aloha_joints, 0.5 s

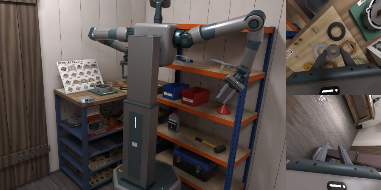R joints 10 112 -77 124 -71 62 -34, 16 -529 1027, -64 30 -71, -31 74 60, 42. L joints 82 92 -112 127 -109 66 -93, 340 502 972, 0 0 -100, -75 67 0, 58. Torso joints 875. Base. Camera -1505 -943 1470, 80 54 -28, 57 -82 4
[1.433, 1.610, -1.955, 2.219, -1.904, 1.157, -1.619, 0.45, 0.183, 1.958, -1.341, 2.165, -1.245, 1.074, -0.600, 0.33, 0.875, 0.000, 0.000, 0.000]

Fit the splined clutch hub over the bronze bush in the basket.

[1.436, 2.013, -2.015, 2.358, -1.953, 1.142, -1.881, 0.37, 0.183, 1.957, -1.338, 2.164, -1.243, 1.078, -0.601, 0.33, 0.874, 0.000, 0.000, 0.000]
